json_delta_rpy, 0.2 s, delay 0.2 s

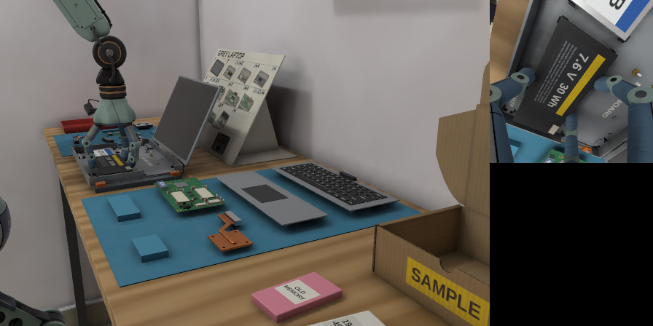R 300 -53 33, -2 0 -100, 100 1 -2, 76, tips 0 -59 146, 33 22 146, -35 21 146. Base. Camera 99 -1183 345, 41 87 -28, 90 -43 -2

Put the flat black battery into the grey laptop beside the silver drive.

{"arm": {"position": {"x": -0.1, "y": -0.1, "z": -3.1}, "grip": 0.43}}
